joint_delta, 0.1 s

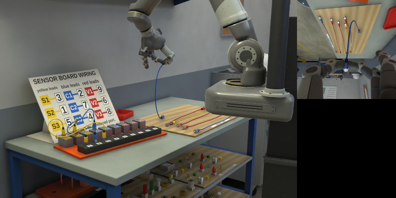R joints -12 20 -32 111 -52 68 3, 473 -288 316, -21 -58 -78, 94 -34 0, 6, tips 0 -16 158, 30 95 177, 0 13 160, -30 94 176. Torso joints 865. Base. Camera -159 1385 506, 38 -90 -20, -92 -39 1

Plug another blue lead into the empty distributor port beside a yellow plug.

R505449533532491385403494t500510494i500501499m500485491 B500500500
